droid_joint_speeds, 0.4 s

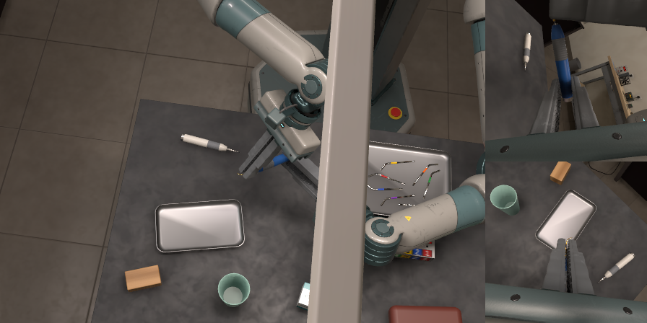R joints 93 -9 -85 76 -119 101 -82, 680 152 195, 48 -16 -86, -30 -96 1, 4. L joints 50 47 -44 85 -47 81 -4, 590 185 156, -20 -94 -29, -35 -20 91, 17. Torso joints 650. Camera 1095 429 1326, -34 -24 -91, -66 75 5

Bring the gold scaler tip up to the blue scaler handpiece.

[0.00, 0.00, 0.00, 0.00, -0.01, 0.00, 0.00, 0.73, 0.00, 0.00, 0.00, 0.00, 0.00, 0.00, 0.00, 1.00, 0.000]
